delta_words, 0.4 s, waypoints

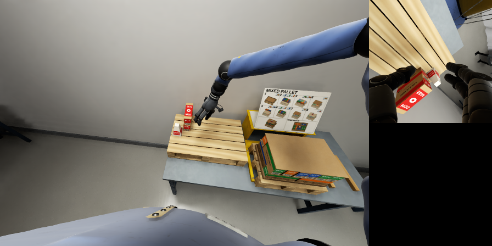R 121 657 581, -27 96 -11, -72 -28 -64, 72, tips 0 -48 176, 15 46 178, -15 46 178. Base. Camera 995, 0 77 64, 100 0 0

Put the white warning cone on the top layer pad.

R left 103 down 33 away 36 tipaway 7 ccw 23 tipright 7 open 1t500500500i500500500m500501500 B500500500
